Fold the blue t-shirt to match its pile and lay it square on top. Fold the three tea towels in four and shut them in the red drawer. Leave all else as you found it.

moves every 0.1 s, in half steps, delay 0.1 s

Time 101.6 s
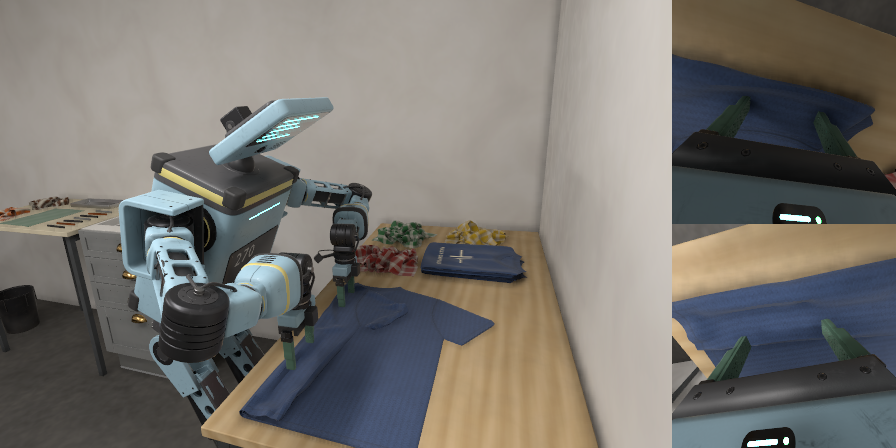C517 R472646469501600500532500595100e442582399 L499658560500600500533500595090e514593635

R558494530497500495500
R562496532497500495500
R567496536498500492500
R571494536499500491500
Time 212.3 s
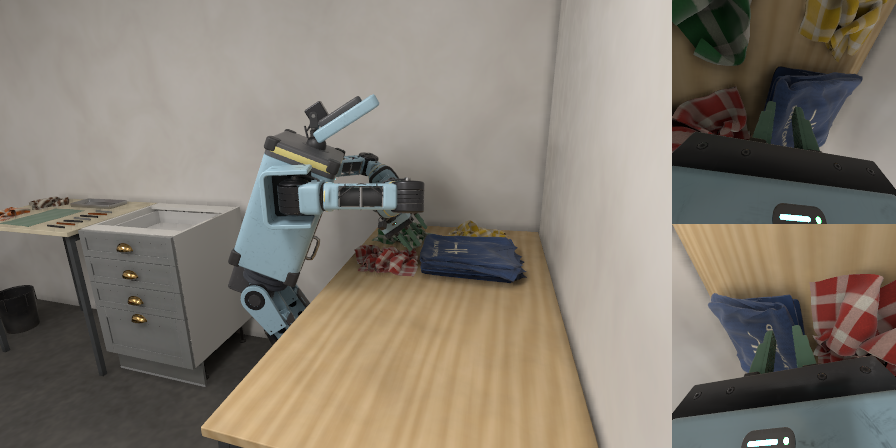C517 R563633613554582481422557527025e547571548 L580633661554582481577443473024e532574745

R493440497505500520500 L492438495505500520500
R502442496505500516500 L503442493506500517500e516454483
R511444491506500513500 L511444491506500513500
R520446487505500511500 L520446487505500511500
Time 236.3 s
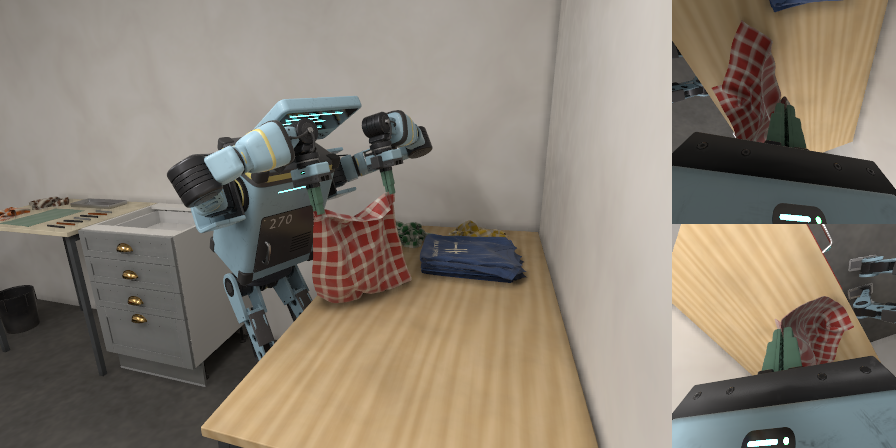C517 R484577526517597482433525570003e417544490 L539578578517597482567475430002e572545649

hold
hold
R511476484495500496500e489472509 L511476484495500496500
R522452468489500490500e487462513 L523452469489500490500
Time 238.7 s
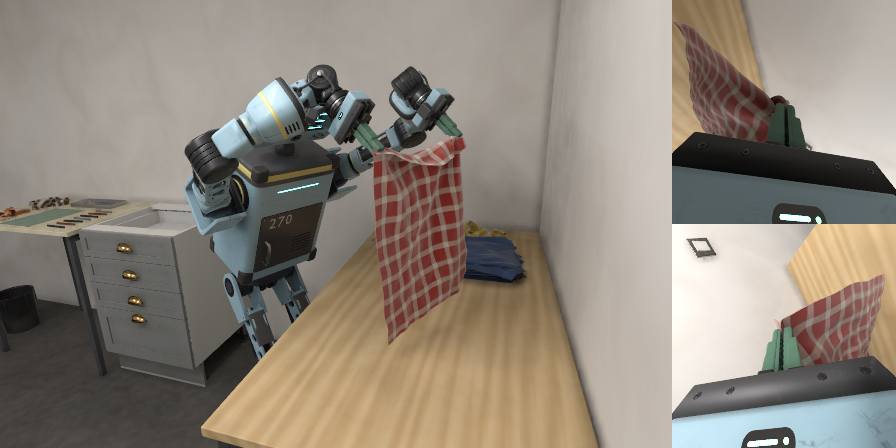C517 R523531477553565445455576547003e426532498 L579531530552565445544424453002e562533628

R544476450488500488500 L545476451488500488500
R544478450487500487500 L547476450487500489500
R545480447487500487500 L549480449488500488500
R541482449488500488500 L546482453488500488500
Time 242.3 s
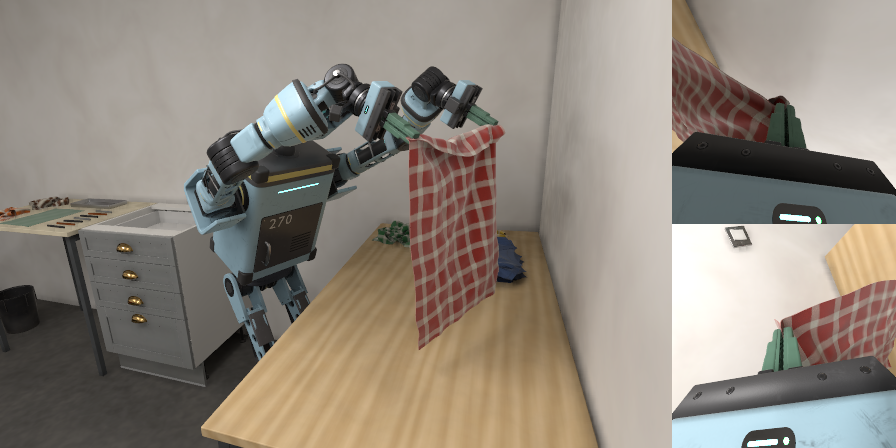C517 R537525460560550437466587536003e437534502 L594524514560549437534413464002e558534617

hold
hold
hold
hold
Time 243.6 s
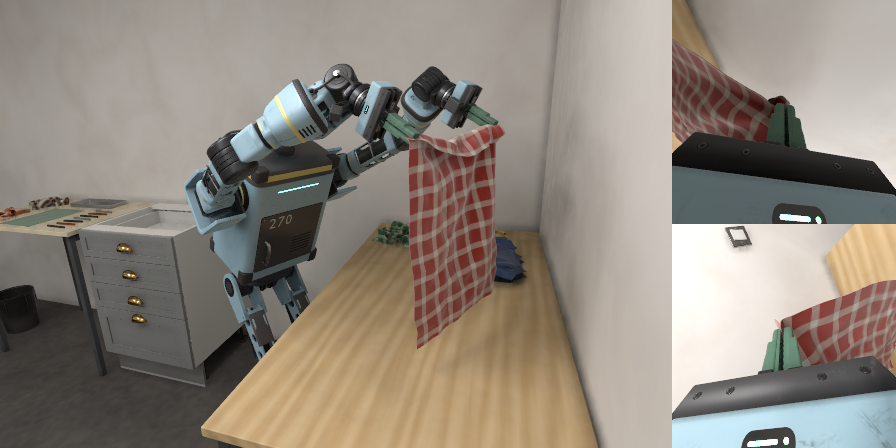C517 R537525460560550437466587536003e437534502 L594524514560549437534413464002e558534617

hold
hold
hold
hold
R499538498e489508486 L500540500501498502500
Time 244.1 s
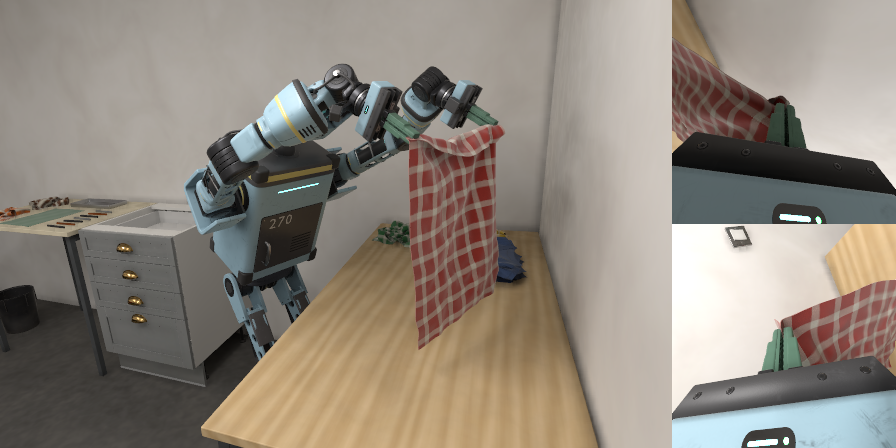C517 R537525460560550437466587536003e437534502 L594524514560549437534413464002e558534617

R498574497502500503500 L500580500
R498582497505500504500 L503592501504500502500
R496568500505500504500 L504578502505500504500e520526514
R484552512506500506500 L501566506505500504500
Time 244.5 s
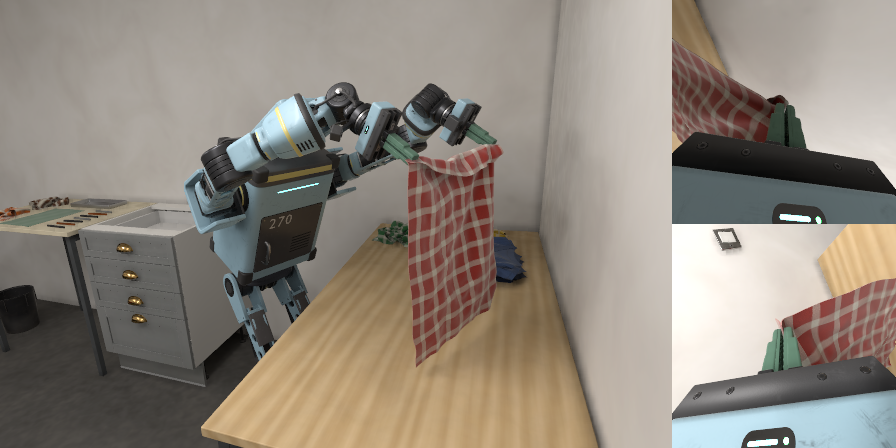C517 R537539459559552438464585538003e433540496 L594540514559552438536414463002e563541621

R473540526507500507500 L496556509505500504500
R461532540510500508500 L484548519506500506500
R455534549511500510500 L470540532508500509500
R455534549511500510500e465500489 L458534542511500510500
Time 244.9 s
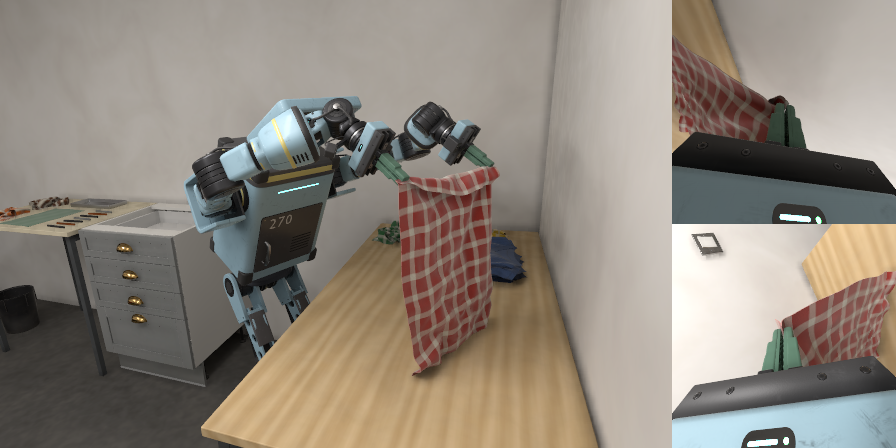C517 R530548466556559441460581543003e426542493 L592552518557556441539417459002e567545625

R459536544509500511500e469500491 L454532547511500510500
R461538540509500511500e474502492 L456536543511500510500
R465540538511500510500 L461542540512500512500
R466540537511500510500 L464542536512500512500
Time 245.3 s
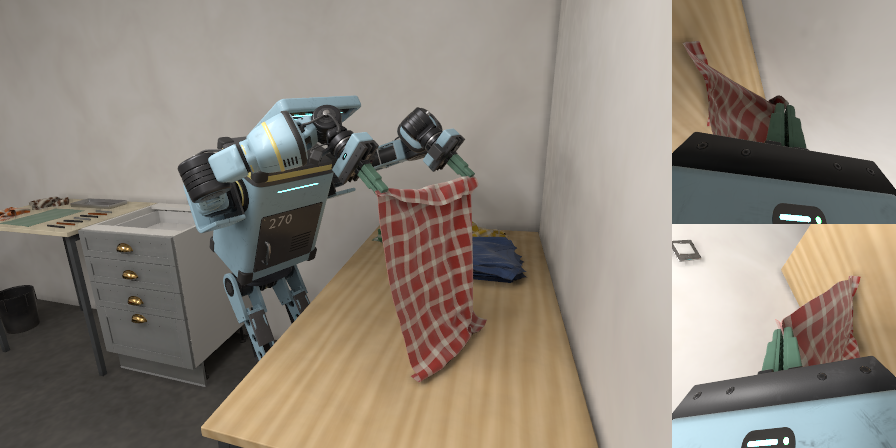C517 R521556476551567446454575548003e420543491 L582560528553565445545424453002e569546631

R465540535511500510500 L465540535511500510500
R464542536511500510500 L465542535511500510500e506504517
R465542538511500510500 L465542535512500512500e506504517
R466540537511500510500 L465542535512500512500e507510515
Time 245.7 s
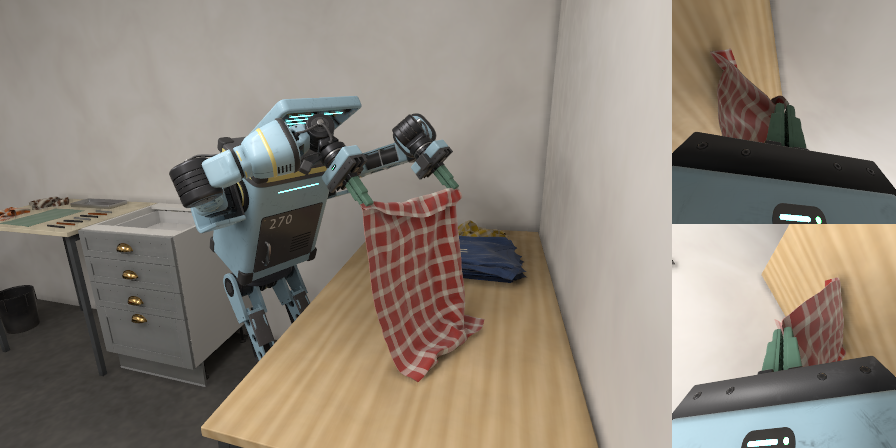C517 R514564483547573451450568553003e417545490 L575568535548572450549430448002e571548634

R465542535511500510500 L465542535509500511500e507512515
R465544535511500510500 L465544535511500510500e506512513
R465540538511500510500 L464542536511500510500e506508513
R464540536511500510500 L464542536511500510500
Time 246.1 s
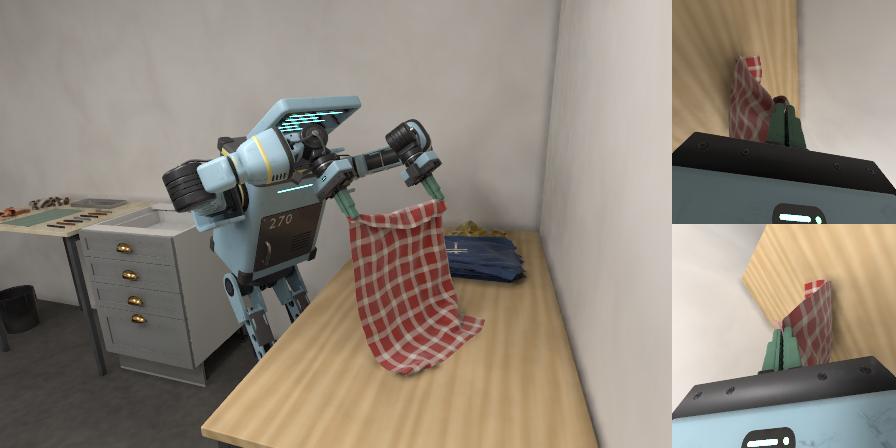C517 R506573491542580456445560558003e413547488 L568577543542579456555439443002e572550638

R466542537511500510500 L465542535512500512500
R466544537512500512500 L465542535512500512500
R465542535509500511500 L465540535511500510500
R464540536509500511500 L464542536511500510500
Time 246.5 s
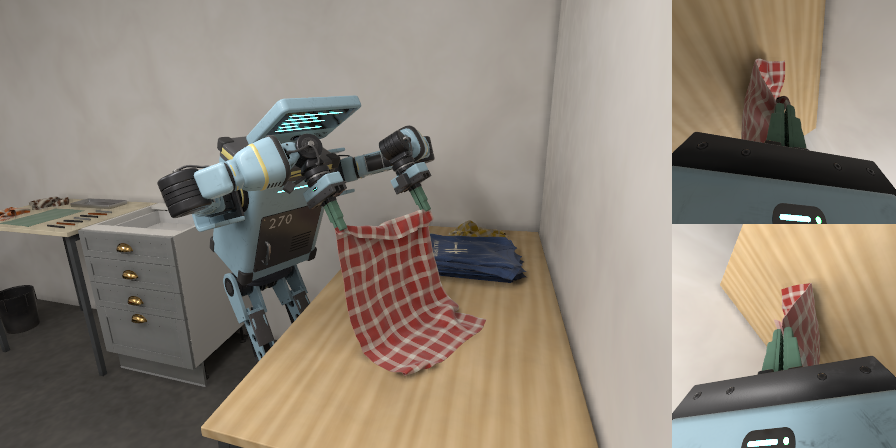C517 R497583501534587464441550563003e410551487 L559588552535586463559449438002e574553641

R465542538511500510500 L464542536509500511500
R466542537511500510500 L464540536509500511500
R465540535511500510500e492508498 L465540535512500512500e504508510
R465540535512500512500e492506498 L466540537512500512500e501508506
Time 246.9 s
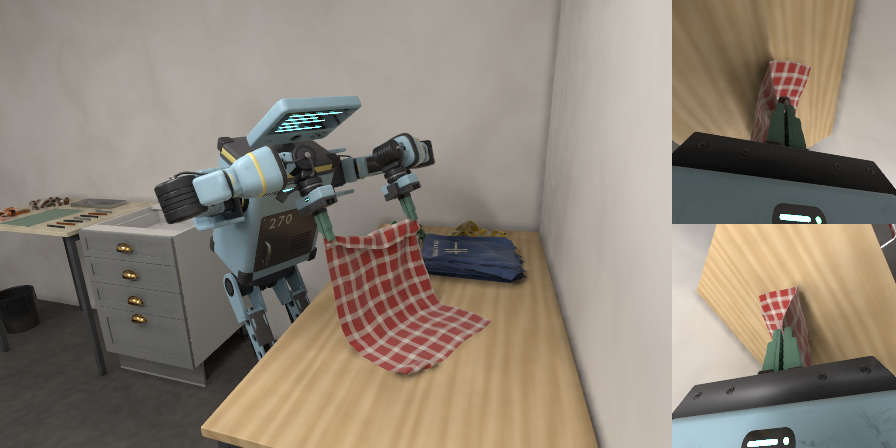C517 R490591508529591469438542566003e409553486 L552596559530590469563457435002e575556643

R466540537512500512500 L465538535511500510500e502512503
R466540537512500512500 L464540536512500512500e502514503
R464538536511500510500 L464540536512500512500e503516505
R464538536511500510500 L465538535512500512500e503516505
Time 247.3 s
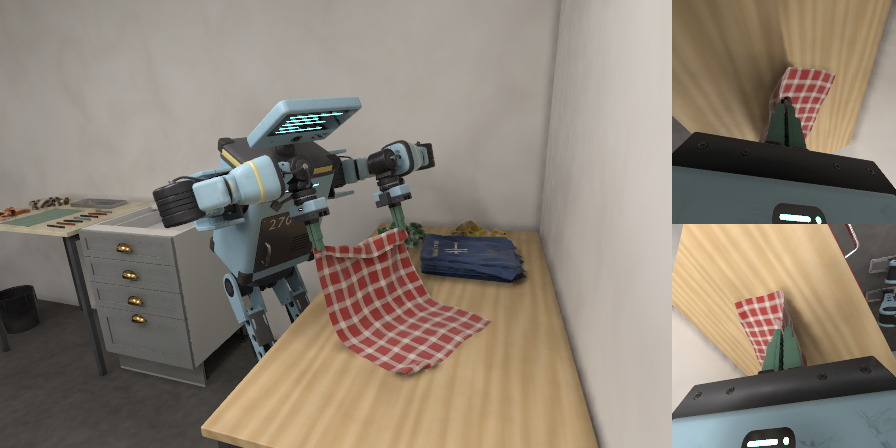C517 R482601517521595478434530569003e407556486 L543605568521595478566470431002e575559645

R465540535512500512500 L465540538512500512500e502518503
R466536537512500512500 L465536535512500512500e502514503
R466538537512500512500 L465538535512500512500e501514502
R466538537512500512500 L464538536512500512500
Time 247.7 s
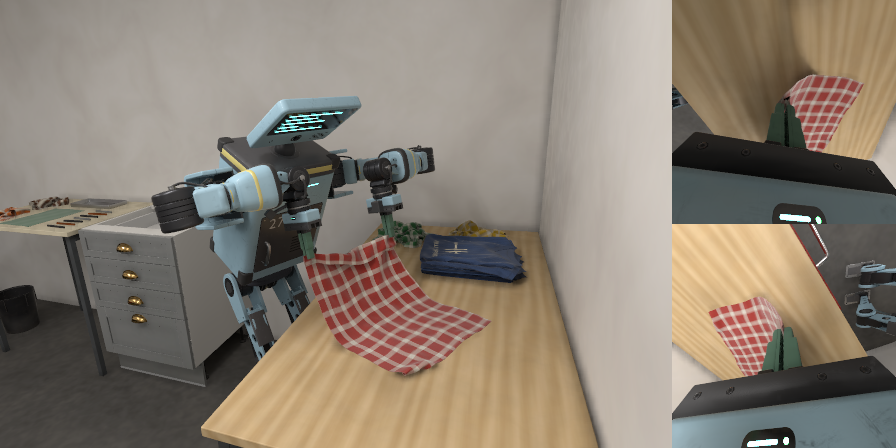C517 R474609525513598486432519571003e406560485 L535614577513598487568481429002e576563645

R465538535513500511500 L464538536512500512500
R465536535513500511500 L465536535513500513500
R464536536512498512500 L464536536513500513500
R465536538512500512500 L464536536512500512500
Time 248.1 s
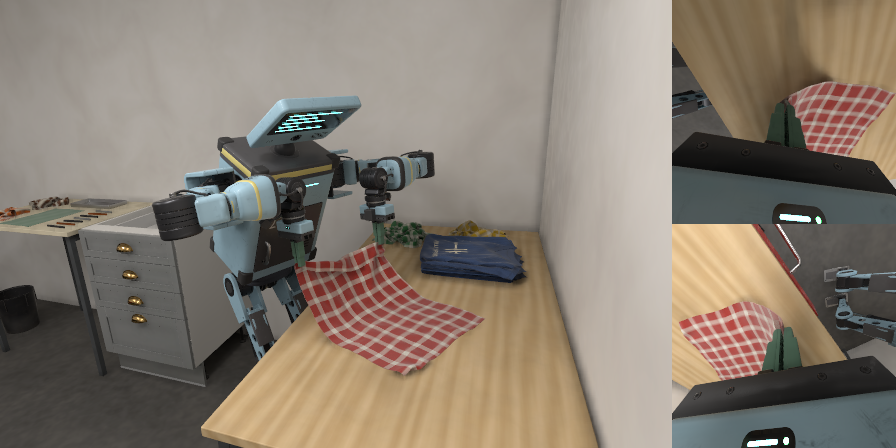C517 R466618533505600496431506572003e406565484 L527622585504600496569494428002e576568646

R466536537513500513500 L465534538512500512500
R465536535513500513500 L465534535513500513500
R469534533512500512500 L469532533513500513500
R480520521 L480520521
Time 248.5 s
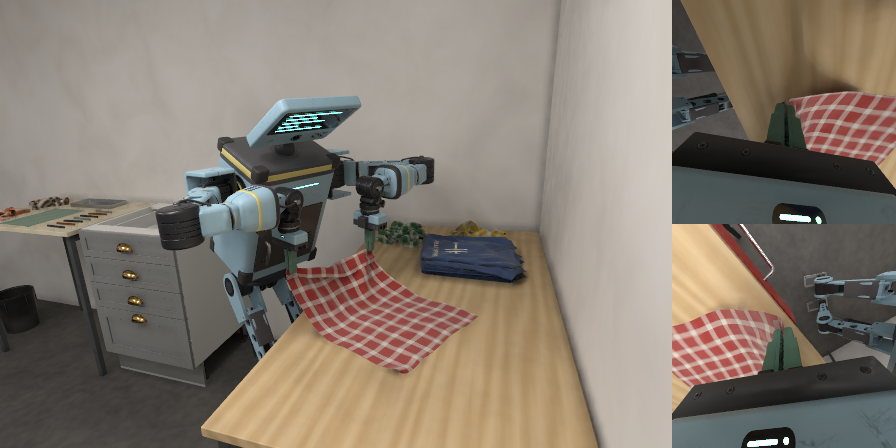C517 R458626541495600505431493572003e406570484 L519630593495600505569507428002e576573646

L493506507
hold
R502500499503500501500
hold
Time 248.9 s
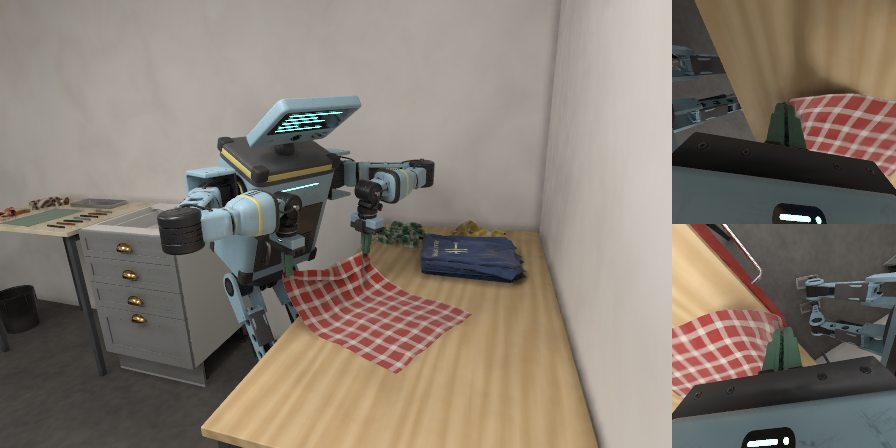C517 R457627543493600507431491572003e406571484 L518632595493599507569510428002e576574646

R500500500500500500500
hold
R501498497 L502498499
R510484489496500498500 L510488494498502497500
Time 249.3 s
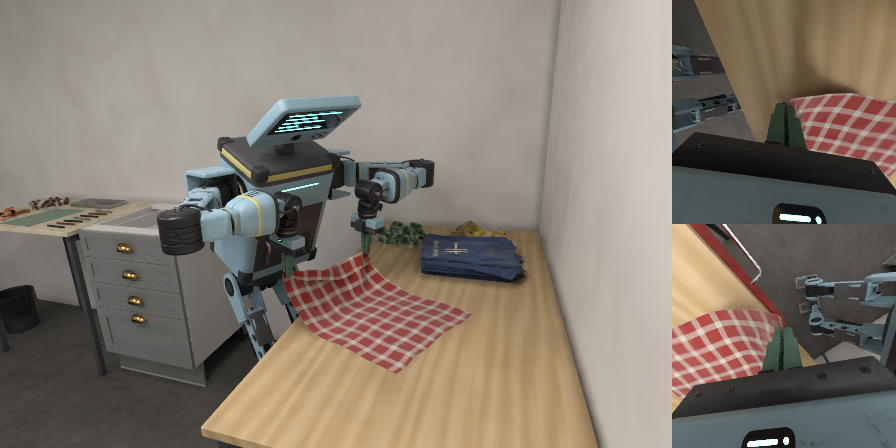C517 R457627543493600507431490572003e406571484 L518631595493599507569510428002e576574646

R520472479493500493500 L519476486494502494500e499476503
R526468473491500494500 L526472482493500493500
R529470471491500494500 L527474479493500493500
R531476470e500480500 L529478478494500494500
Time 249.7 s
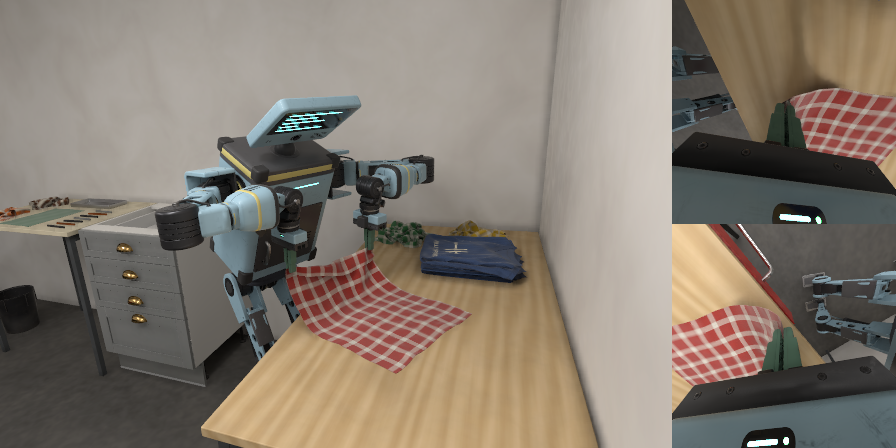C517 R461621538498600502431497572003e406567484 L522627592497600503569504428002e576569647

R531480467498500497500 L532480476
R535482462 L533482473499500498500
R537486461 L533484470
R540488459 L536486466
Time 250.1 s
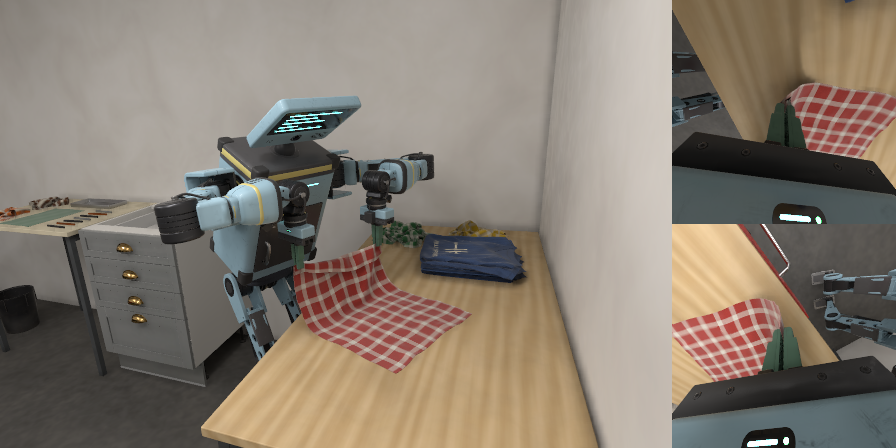C517 R468617532500600500431500572003e406565484 L528623587500600501569501428002e576568647

R542488458 L539486464
R544490457 L539488464
R545492454 L541490463
R543496455497500499500e520494502 L540494462e498492485
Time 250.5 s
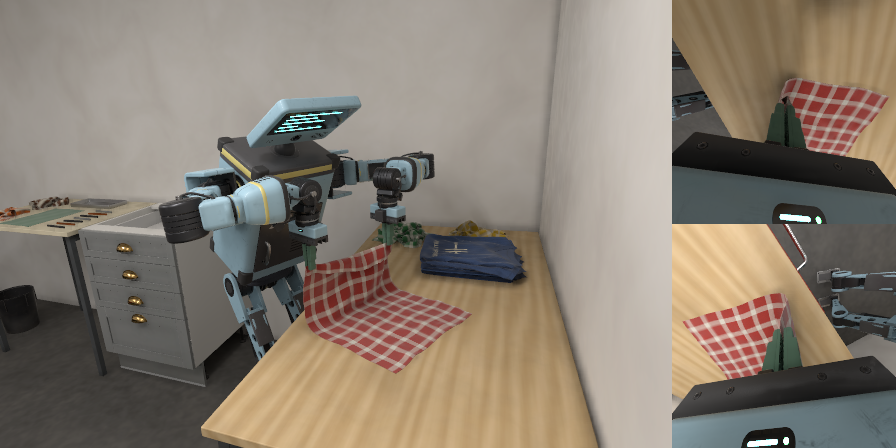C517 R478615521500600501431499572003e411565485 L538620578500600501569501428002e576567644

R542500458e520496502 L538500463
R542504458e520502502 L537504465
R541510456e524502504 L537508465
R543516455 L539514464
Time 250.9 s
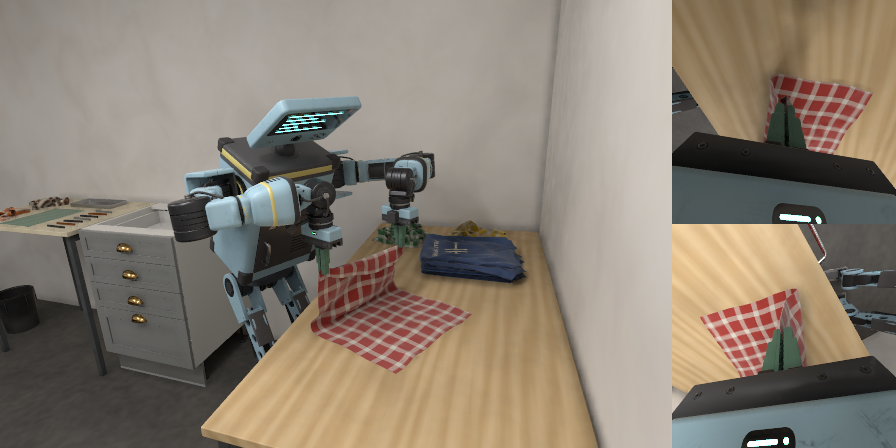C517 R488615511500600500431500572003e416564485 L546620569500600501569501428002e575567640

R542520458 L539520464
R540524459 L537524465
R539524460 L537522468499500498500
R536528464 L533524470
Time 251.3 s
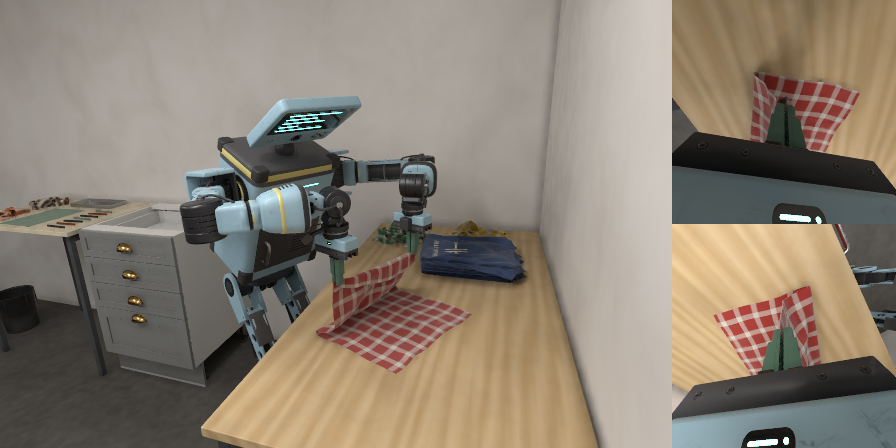C517 R497620502500600500431500572003e422567487 L555624561500600501569501428002e575569636

R535530465 L532526471
R535534465 L530530472
R533538466 L531534474
R532542469 L529538475
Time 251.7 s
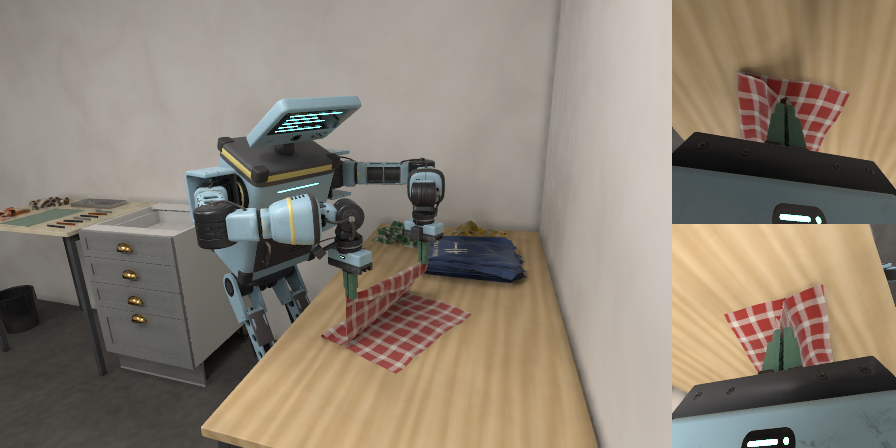C517 R504626495500600500431500572003e427570488 L561630556500600501569501428002e574572632

R529546471e530516510 L528542476
R527548472 L524544478e494514478
R525548475 L522544479
R522550479 L521542480
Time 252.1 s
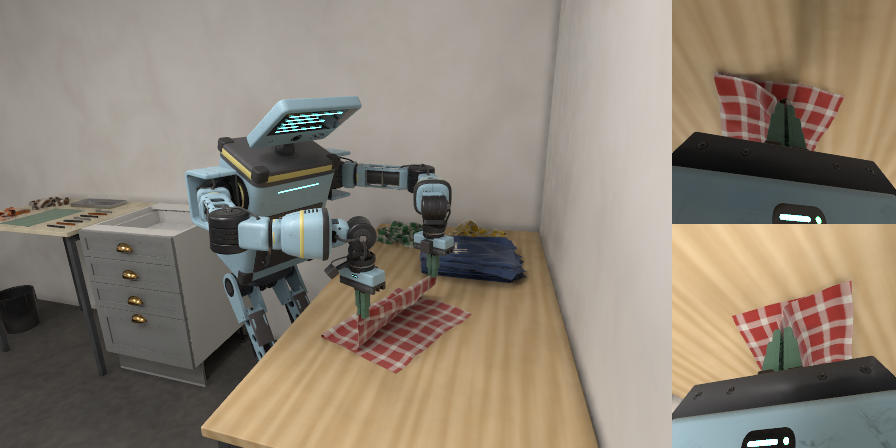C517 R511638488500600500431500572003e435576491 L567640550500600501569501428002e572577626

R521552480 L518546484
R517556482 L518548487
R516552483 L514546489
R508532490 L509528492
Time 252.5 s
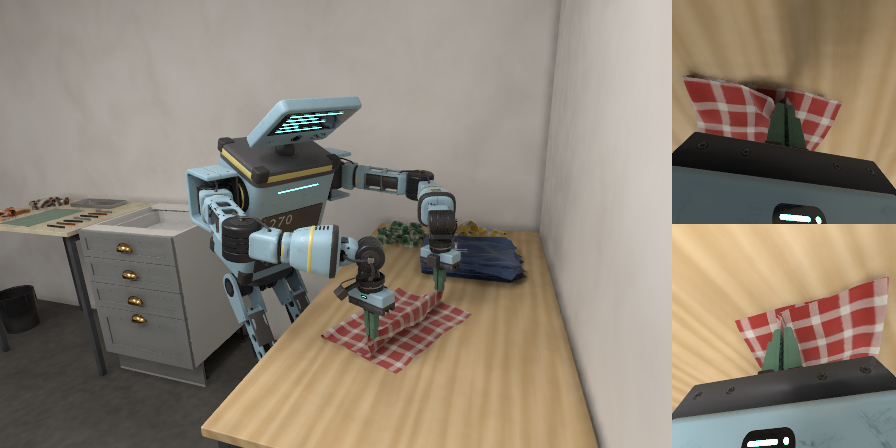C517 R515650483500600500431500572003e441583494 L571650546500600501569501428002e570582622

hold
hold
hold
hold
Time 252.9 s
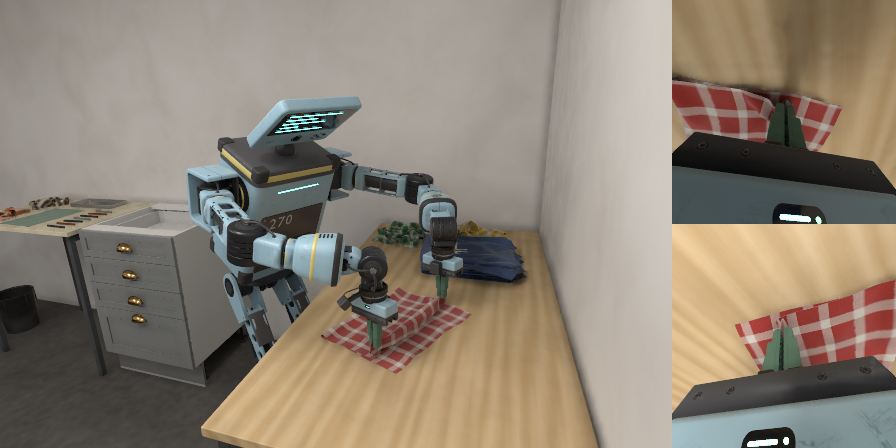C517 R516652483500600500431500572003e441584494 L572653545500600500569500427002e569583622

R495502503493500493500 L495502508493500493500
R489504509484500486500e460492480 L488502515486500485500
R487504513483500484500e457490479 L484502517483500484500
R488502512483500484500 L484502517483500484500
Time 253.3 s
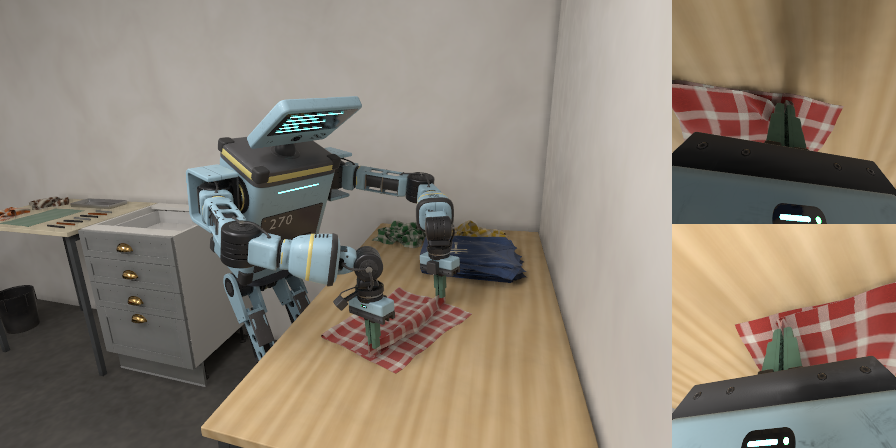C517 R515653484507599492431511572003e434582491 L570653547507599493569490428002e572582628

R488508512483500484500 L486506516483500484500
R490504511482500483500 L488502515482500483500
R487506513483500484500 L484504517482500483500
R487506513483500484500 L484506517483500484500e506500529
